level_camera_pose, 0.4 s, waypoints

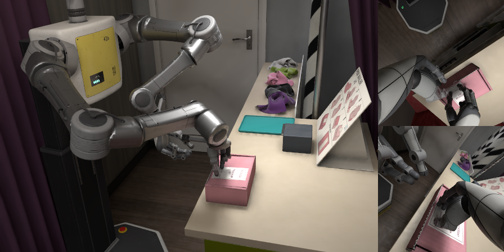R 55 652 1072, 1 100 0, 29 0 96, 30, tips 15 28 134, 26 75 136, 7 74 135, -11 43 71. L -41 588 1102, 88 40 -26, 39 -91 -11, 14, tips 16 -35 134, 26 -66 136, 7 -66 135, -11 -44 71. Base. Camera 1581, -3 41 91, 100 7 0
R514663518501600500529500596030t500500500i500500500m500500500r500500500 L490647525588540474539409489014t500500500i500500500m500500500r500500500 B500500500

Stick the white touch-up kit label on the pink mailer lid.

R520664516501600502529498596032t500499500i500499500m500503501 L490647525588540474539409488014t500499500
